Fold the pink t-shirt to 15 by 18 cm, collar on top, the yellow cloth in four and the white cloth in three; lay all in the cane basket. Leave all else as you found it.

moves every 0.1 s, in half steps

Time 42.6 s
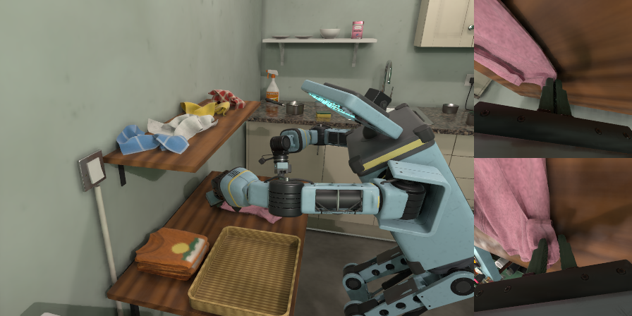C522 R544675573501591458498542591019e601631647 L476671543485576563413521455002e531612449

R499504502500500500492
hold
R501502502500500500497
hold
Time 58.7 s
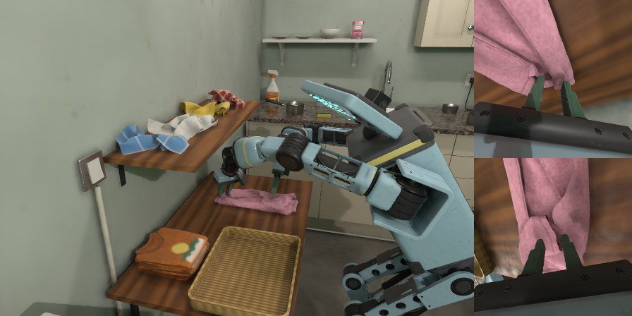C522 R533666558475591468516537591036e589626639 L481669560478595523416494447036e543595493

R506468521503486503500 L512464493504508499500
R509472519507478506500 L518466480507514498500
R512478516508474507500 L527470464507516498500e486458427
R512480516508474507500 L536474456509516498500e481464407
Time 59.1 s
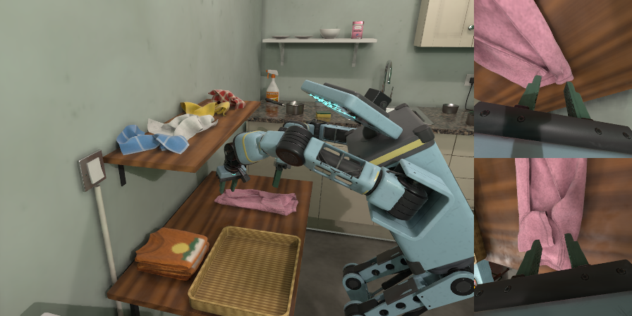C522 R535660562477592468500533595040e591623642 L485662555482594530411496455040e541587484

R513482514508474507500 L540478449509516498500e487466402
R516486511508474507500 L544480448509518496500
R516490511507474506500 L547484453509518496500
R514494510507474506500 L545488461507516498500
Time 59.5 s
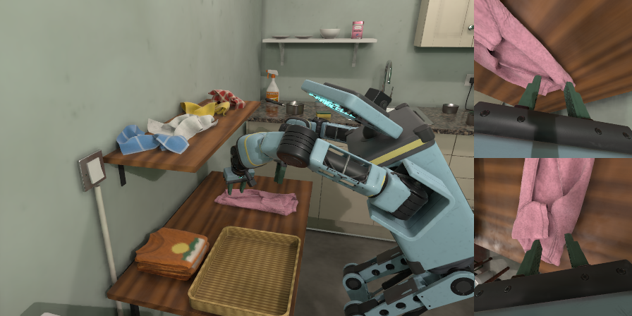C522 R538657565478592469479527594040e594620644 L495658544487592538406500467040e539580464

R512498508506472508500 L542490471504516499500
R513500506505472510500e512494510 L540494476504514499500
R513500506504474509500 L537494480502514499500
R513500506504474509500 L537494481502514501500
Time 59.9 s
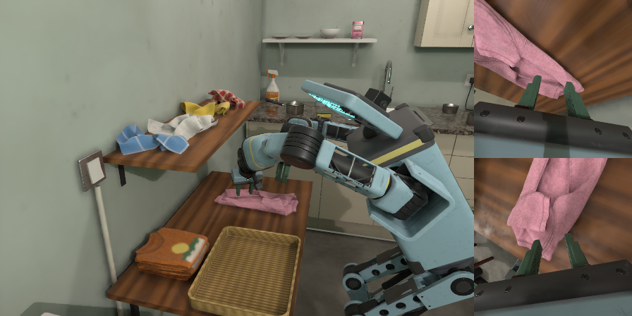C522 R541657566478592468459521589040e596620646 L503656539491590542402501478040e540577454

R513500504504474509500 L539496482504514501500
R513500504504474509500 L540496483504514501500
R513500504504474509500 L538496484502514501500
R516502503504474509500 L537496486502514501500
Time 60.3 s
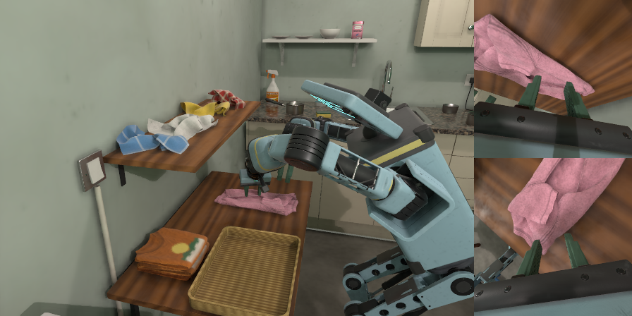C522 R544657567478591466440515579040e599620647 L512655535495589545401500488040e542575446

R516502503504474509500 L541498487502514499500
R514500502504474509500 L541498487502514501500e501508467
R513500500504474509500 L541500487502514501500e501510469
R513500498502474509500 L545502490502516499500e503506476
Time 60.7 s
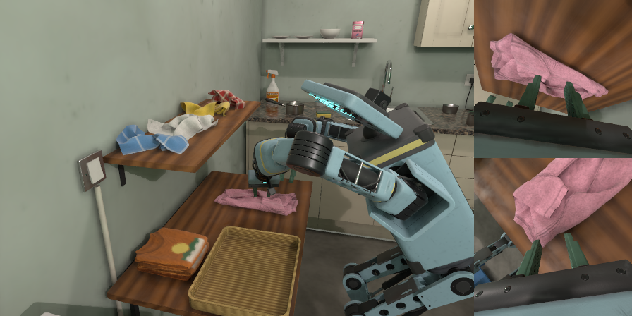C522 R547657567478591464425508566040e602621649 L521655532499588547400500499040e542576440

R516502496498472508500 L544502492502516499500
R518502497496472507500 L544502492502514501500
R518504497496472505500 L546506491502514501500
R518506497496472505500e514502508 L546508491502516499500e498514479
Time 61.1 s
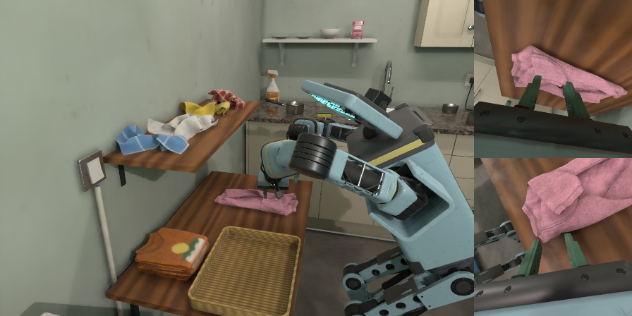C522 R551658566482589458412505548040e605623651 L531656530504588548401499511040e543576436

R516506496496472507500 L546508491502516499500e495524476
R516506496498474508500 L546510491502514499500
R516506496498476506500 L543510494502514499500
R514506496496478505500 L537510494501512498500
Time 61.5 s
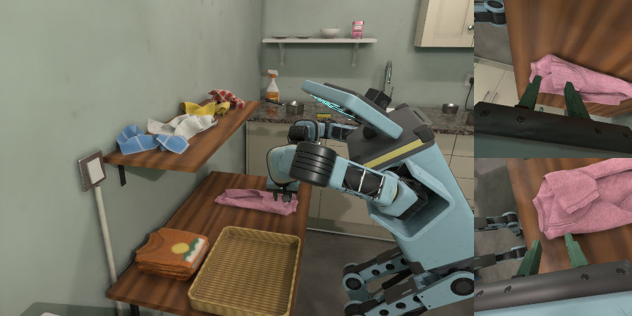C522 R554659565486587453405501530040e607624652 L541658528510587549402500521040e543580431

R509504496497486503500 L526508497500508500500
R506502500499492502500 L517504499
L507502498500502500500
R500500500500498500500 L502500499
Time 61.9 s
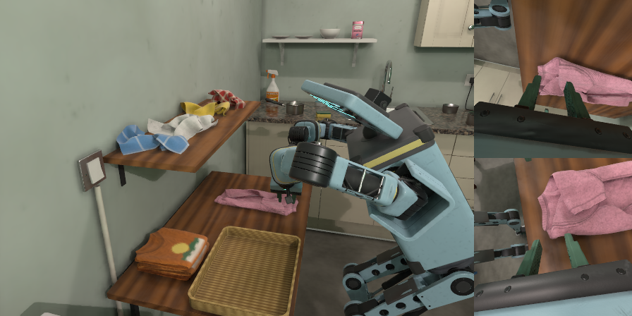C522 R556660565488587452403500524040e608625652 L544659528512587548403500524040e543580431

hold
hold
R501506496504502501506 L499506504498500501510
R500512494510502501500 L500512506493500504500
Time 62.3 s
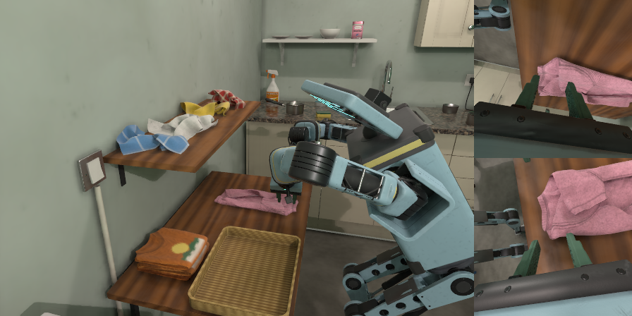C522 R556661565487588453403499525046e608625652 L544660528511588547403499524050e542580432

R497522489516502501500 L501522511487498509500e497480547
R493530488522504502500 L500532515482496513500
R495536488528506504500 L502538515477496514500e515444600
R498540493528506504500 L501540511477496514500e538420626
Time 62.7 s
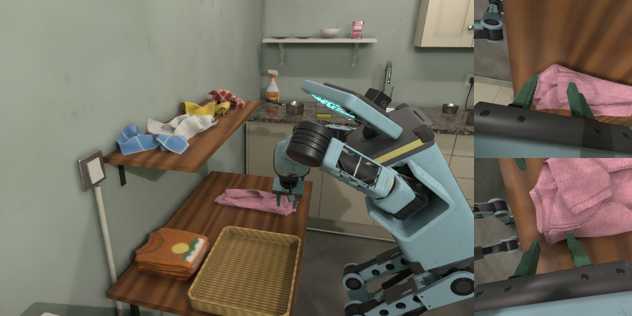C522 R555668562485594470404493527046e599625647 L544667531502594534403494523050e543572447

R499540496522504502500 L498538506480498513500e545432619
R499538498517502499500 L497536503483498510500e537460596
R497530497513500500500 L498528501490500505500e524482567
R498518499508500500500 L498518499495500503500e515490540
